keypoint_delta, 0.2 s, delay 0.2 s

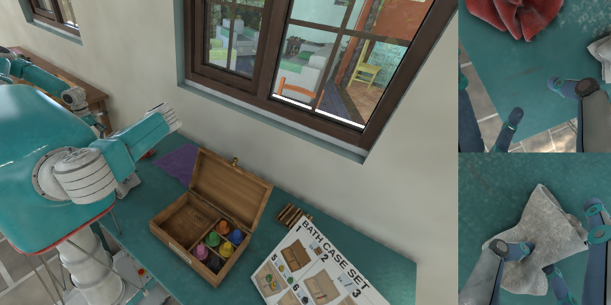R -407 767 719, -1 100 0, -91 -1 42, 11, tips 0 -9 120, 75 0 122, 0 15 120, -82 0 119. L -581 673 892, 23 97 -11, 97 -24 -10, 45, tips 0 29 123, 96 0 108, 0 -29 124, -96 0 109. Base. Camera 811, 6 61 79, 100 -10 0

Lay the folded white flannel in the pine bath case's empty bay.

R517470489492500506512500498t500516489i500500500m500476484r497500498 L500500500505499500496501500t500500500i500500500m500500500r500500500 B500500500
